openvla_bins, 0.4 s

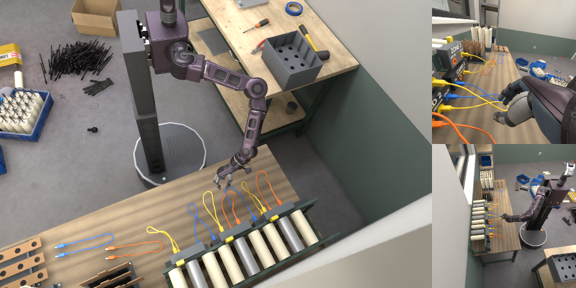R 33 189 1392, -5 87 49, -100 -2 -7, 21, tips 12 23 105, 20 56 105, 5 56 105, -8 34 56, -18 33 50. Base. Camera 2232, 8 -48 -87

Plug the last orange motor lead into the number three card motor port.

128 127 128 128 128 128 67 128 128 128 128 128 128 128 128 128 128 128 128 128 128 128 106 99 109
